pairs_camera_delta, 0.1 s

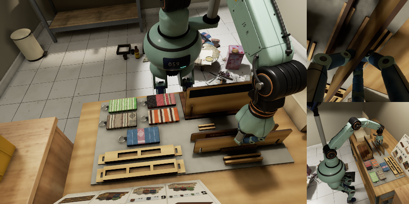R 282 116 571, 9 64 76, 9 76 -65, 0, tips 0 -12 146, 5 4 146, -5 4 146. Base. Camera 612, -8 -64 -76

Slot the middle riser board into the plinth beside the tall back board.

position x=-2 y=-11 z=-11 grip=+31 thumb thumb_x=+0 thumb_y=+26 thumb_z=-17 index index_x=-29 index_y=-17 index_z=-28 middle middle_x=+30 middle_y=-18 middle_z=-28 | base forward=+0 left=+0 turn_left=+0.0
